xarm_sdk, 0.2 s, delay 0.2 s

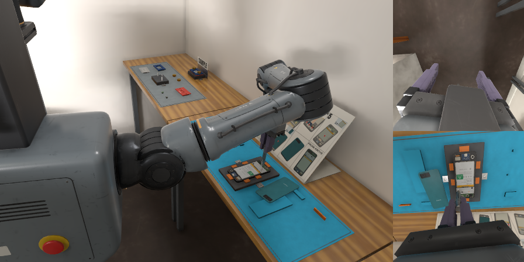R 347 -649 959, 0 0 -100, 93 37 0, 14. L 463 -23 772, 0 0 -100, 0 -100 0, 94. Base. Camera -428 -226 1572, 82 -17 -55, -19 -98 3
right.set_servo_cartesian([346.8, -648.9, 959.0, 179.9, 0.0, 111.7])
right.set_gripper_position(128)
left.set_servo_cartesian([463.1, -22.8, 772.3, 180.0, 0.0, 0.0])
left.set_gripper_position(850)
base.move(0.0, 0.0, 0.0)

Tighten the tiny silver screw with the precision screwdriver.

right.set_servo_cartesian([346.1, -648.5, 964.8, 179.9, 0.1, 125.2])
right.set_gripper_position(46)
left.set_servo_cartesian([462.9, -22.3, 772.2, 180.0, 0.0, 0.0])
base.move(0.2, 0.0, 0.0)
